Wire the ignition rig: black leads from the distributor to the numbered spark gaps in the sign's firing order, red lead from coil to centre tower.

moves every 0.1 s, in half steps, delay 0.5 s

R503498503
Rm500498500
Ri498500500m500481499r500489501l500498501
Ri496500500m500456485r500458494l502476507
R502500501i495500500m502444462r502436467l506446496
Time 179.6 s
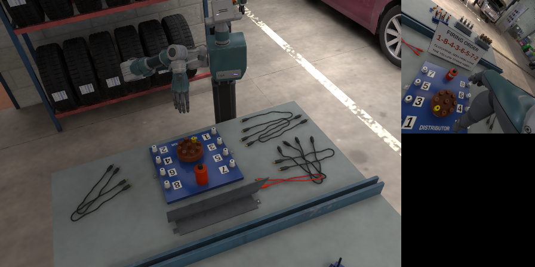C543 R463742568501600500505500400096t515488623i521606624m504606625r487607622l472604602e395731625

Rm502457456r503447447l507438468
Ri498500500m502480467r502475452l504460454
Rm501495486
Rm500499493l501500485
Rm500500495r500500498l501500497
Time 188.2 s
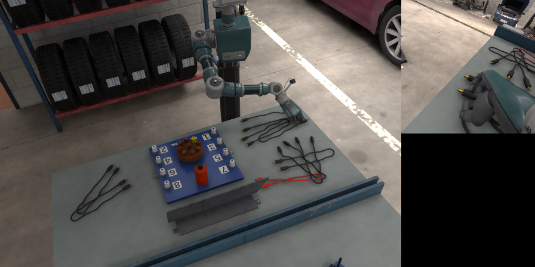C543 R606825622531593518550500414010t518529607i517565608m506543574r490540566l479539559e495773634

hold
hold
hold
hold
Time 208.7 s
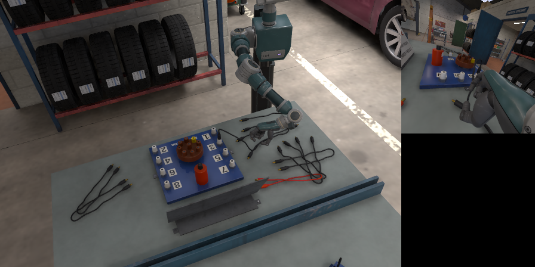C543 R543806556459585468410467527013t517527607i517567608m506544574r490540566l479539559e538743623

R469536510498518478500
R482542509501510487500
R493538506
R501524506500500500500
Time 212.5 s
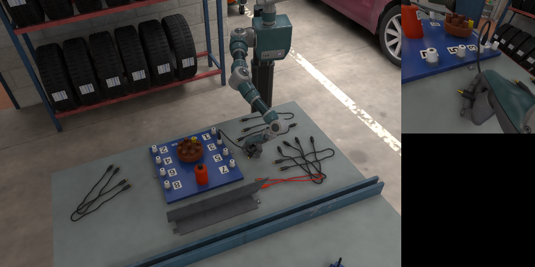C543 R535826555483594469415501552006t518532607i518562609m506543572r490540566l479539559e528754624

Rt501508495i502489495m500501499r500500497l500501498
Rt502514491i503484492m500500497l501500497
R500498502t502516491i503484491m500500497r500500497
R500490502m500500497r500500497l501501497
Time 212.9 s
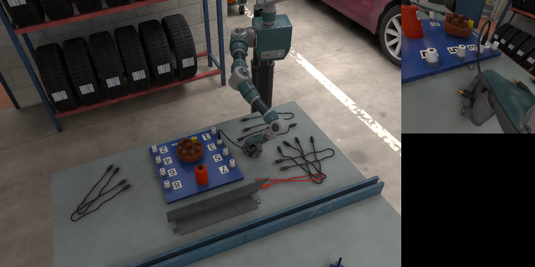C543 R535826555483594469415501552004t518534607i518564608m506543572r490540566l479539559e528754624

R500478502t501514493i501486493m500500497r500500497l501500497
R500468502t501509495i497490495m500500497
R500456502t501506497i497493497m500500497r500500497l500500498
R499444504m500500497l500500498
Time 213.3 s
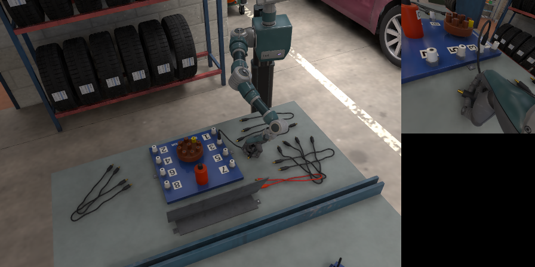C543 R535827555483594469415501552002t518535605i519560607m506544570r490540564l479539557e528754624

R501442504r500501497
R499444504m500501498l500501498
R500460502
Rt502510495i502491496r500501499
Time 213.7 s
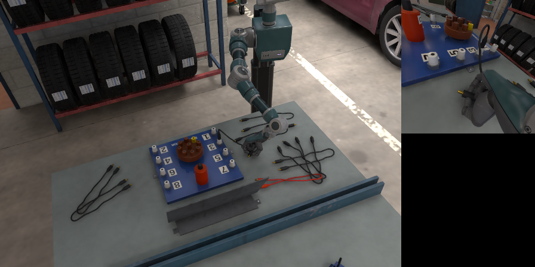C543 R535822555483594469415502552002t517535606i518560607m506543566r490540561l479539554e527752624

Rt502512494i502489495l500501499
Rt502513493i502488494m500501500r499501499
Rt502515492i502487493r499501499l500501500
R501498504t502517491i503485492l500501500
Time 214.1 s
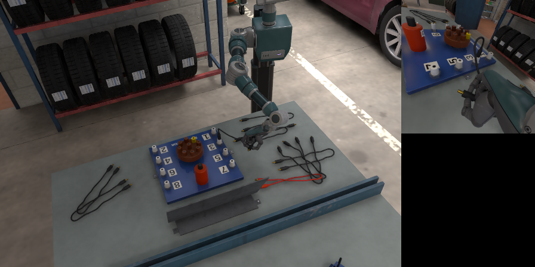C543 R535811555483593469414502552003t517534606i518560607m506544563r490541558l479540552e524746624

R501494506i503485491r500502499
R508480515
R515464525501502498500
R520454538501508487500
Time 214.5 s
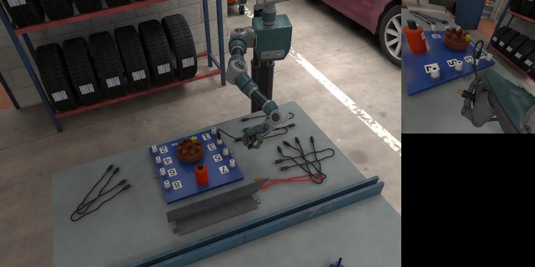C543 R535810555483594469415502552003t517534606i518560607m506545563r490542557l478541551e524744624

R520452546502516477500e463458509
R519458551502520468500e456452513
R519460551504522466500e456454515
R517466549504524466500e453462518
